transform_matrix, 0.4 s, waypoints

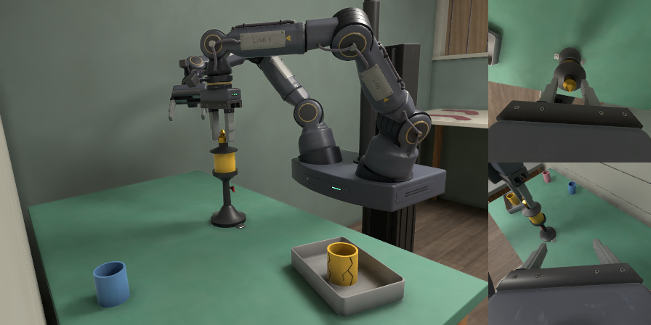R 555 -206 272, 43 63 -65, 82 -57 0, 92. L 552 30 233, 0 0 -100, 22 -98 0, 45. Base. Camera 940 815 375, -48 -84 -24, -86 51 -5
right matrix: 0.374 0.821 0.431 0.555 0.533 -0.570 0.625 -0.206 0.759 -0.004 -0.651 0.272; gripper: 0.092
left matrix: 0.975 0.221 -0.002 0.552 0.221 -0.975 0.000 0.030 -0.002 -0.001 -1.000 0.233; gripper: 0.045
base: 0.000 0.000 0.000

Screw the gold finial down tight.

right matrix: 0.373 0.822 0.430 0.555 0.534 -0.570 0.625 -0.206 0.759 -0.003 -0.651 0.272
left matrix: 0.976 0.219 0.006 0.551 0.219 -0.976 -0.002 0.031 0.006 0.003 -1.000 0.255
